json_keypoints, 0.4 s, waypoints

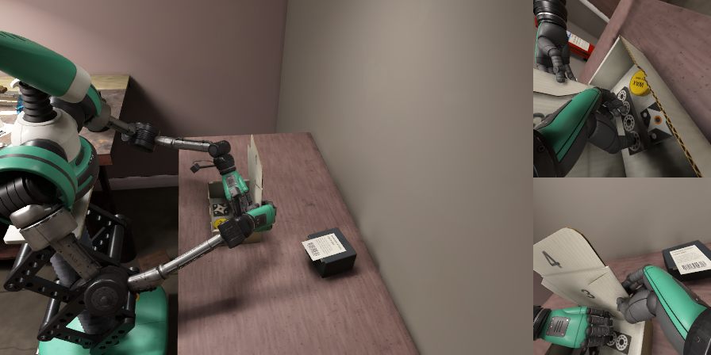R 586 -96 1004, 0 88 -48, 100 0 0, 1, tips 15 45 119, 20 60 123, 4 61 123, -13 62 122, -28 64 109. L 539 16 889, 29 1 -96, -9 100 -1, 41, tips 15 -19 124, 21 -74 124, 4 -75 125, -13 -76 122, -28 -78 110. Base. Camera 404 -932 1805, 18 76 -63, 98 -19 6
{"right": {"points": [586.0, -201.0, 1061.7, 575.6, -95.9, 1003.8, 596.5, -95.8, 1003.9], "thumb": [14.7, 44.7, 119.0], "index": [20.3, 60.0, 123.4], "middle": [4.3, 61.4, 123.2], "ring": [-12.6, 62.2, 121.5], "little": [-28.0, 64.1, 109.1]}, "left": {"points": [504.0, 14.3, 1004.2, 536.2, 46.3, 889.0, 542.0, -14.2, 889.8], "thumb": [15.2, -18.8, 124.0], "index": [21.3, -74.1, 124.5], "middle": [3.9, -75.0, 125.0], "ring": [-12.5, -76.2, 121.6], "little": [-27.8, -78.4, 109.5]}, "base": [0.0, 0.0, 0.000]}

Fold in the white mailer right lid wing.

{"right": {"points": [590.2, -191.6, 1059.4, 581.6, -86.4, 1001.5, 601.6, -86.6, 1001.6], "thumb": [19.7, 67.6, 107.7], "index": [20.1, 40.3, 115.6], "middle": [4.3, 53.0, 120.8], "ring": [-12.1, 57.0, 120.7], "little": [-27.0, 60.3, 109.1]}, "left": {"points": [505.1, 11.8, 986.7, 534.9, 52.1, 872.2, 541.5, -17.7, 870.8], "thumb": [15.3, -18.6, 124.0], "index": [24.3, -91.8, 126.0], "middle": [3.9, -75.2, 125.0], "ring": [-12.6, -76.0, 121.5], "little": [-27.7, -78.2, 109.6]}, "base": [-0.1, 0.0, 0.000]}
